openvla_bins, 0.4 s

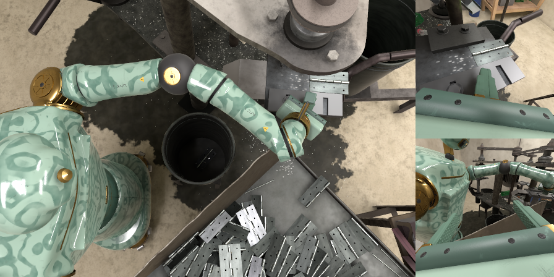R -139 379 641, -13 -95 28, 94 -21 -26, 110. L 281 -103 832, 50 -54 68, 79 61 -9, 0. Camera 1743, -1 -22 -98

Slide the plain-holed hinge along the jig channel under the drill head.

128 128 128 128 128 128 255 132 121 128 126 130 129 8
